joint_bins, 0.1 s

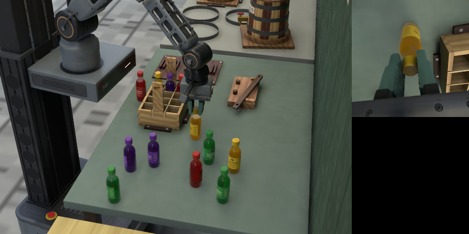R joints 12 40 94 0 46 -111, 546 -100 114, 0 0 -100, -99 -16 0, 20. Torso joints 529. Base. Camera 1018 -1358 993, -33 76 -56, 92 39 -1

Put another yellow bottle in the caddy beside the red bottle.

128 123 129 128 132 128 41 128 128 128 128
